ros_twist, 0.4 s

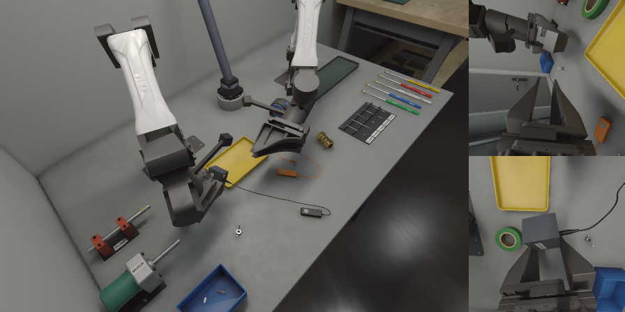R 275 -313 71, -4 25 -97, 97 23 2, 39. L 301 -189 125, 22 -94 -27, -9 26 -96, 26. Camera 600 -499 626, -50 40 -77, 69 72 -7

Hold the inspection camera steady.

right_twist: {linear: {x: -0.151, y: -0.090, z: 0.048}, angular: {x: -0.39, y: -0.11, z: -0.25}}
right_gripper: {position: 0.029}
left_twist: {linear: {x: -0.048, y: 0.134, z: 0.079}, angular: {x: -0.05, y: -0.05, z: 0.00}}
left_gripper: {position: 0.026}
